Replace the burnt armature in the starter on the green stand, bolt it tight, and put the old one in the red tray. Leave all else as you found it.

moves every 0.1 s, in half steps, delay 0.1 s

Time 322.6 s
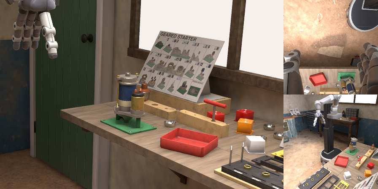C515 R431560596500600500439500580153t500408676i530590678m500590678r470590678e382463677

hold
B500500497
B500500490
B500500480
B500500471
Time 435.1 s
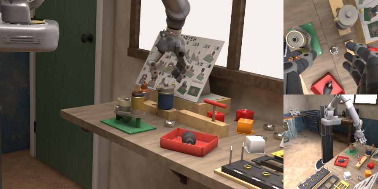C515 R532600723491597523594500535072t500452676i530546678m500546678r470546678e481462671

R466502600487482494500
R465502601488482493500
R466504600488482493500
R466504600488482493500
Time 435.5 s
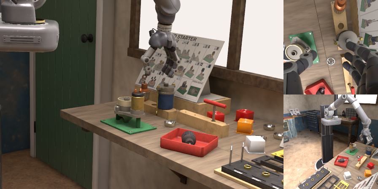C515 R526601742493599514588500547072t500452676i530546678m500546678r470546678e476466685

R468504598489482491500
R466510597489482491500
R466520594491484492500
R471544585492488494500
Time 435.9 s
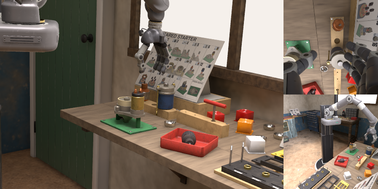C515 R519602764497600504581500559072t500452676i530546678m500546678r470546678e468475702

R479562569497492495500
R486564548
R491552529
R495530512
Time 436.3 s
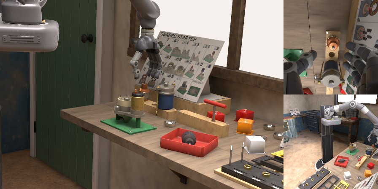C515 R514615781500600499577501564072t500452676i530546678m500546678r470546678e465494714

hold
hold
hold
R500522500t500501500i500499500m500499500r500499500
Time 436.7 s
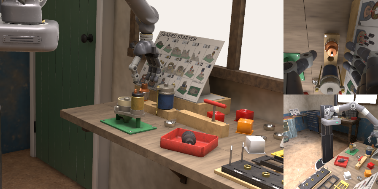C515 R513618781500600500577500564072t500452676i530546678m500546678r470546678e465494714

R500546500
R501560498
R503558500500498500500
R501546498
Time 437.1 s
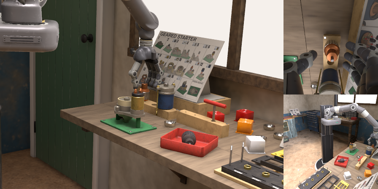C515 R513626782500600500577500564071t500452676i530546678m500546678r470546678e466501715

R501532498
R500516500
R498504499
hold
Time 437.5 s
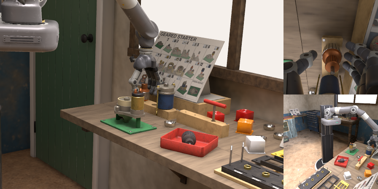C515 R514634781500600500576500564070t500452676i530546678m500546678r470546678e467507716

Rt500504500i500496500m500496500r500496500
Rt500512500i500488500m500488500r500488500
Rt500512500i500488500m500488500r500488500
Rt500512500i500488500m500487500r500488500
